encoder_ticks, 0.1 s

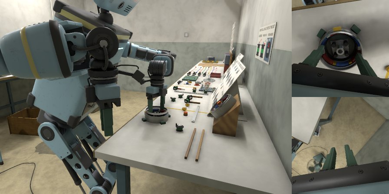R joints 127 109 -92 136 93 -98 -6, 267 -464 169, 1 0 -100, 54 -84 0, 24. L joints 102 19 -93 120 -105 89 68, 345 25 52, 0 -1 -100, 54 84 -1, 84. Torso joints 416. Base. Camera 433 -896 385, -15 95 -28, 99 15 0
3489,3292,997,3596,3109,936,1985,24,3208,2268,985,3411,853,3062,2825,84,416,0,0,2048

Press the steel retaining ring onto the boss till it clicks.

3489,3292,997,3596,3109,937,1985,24,3204,2268,982,3409,848,3060,2824,87,416,0,0,2048
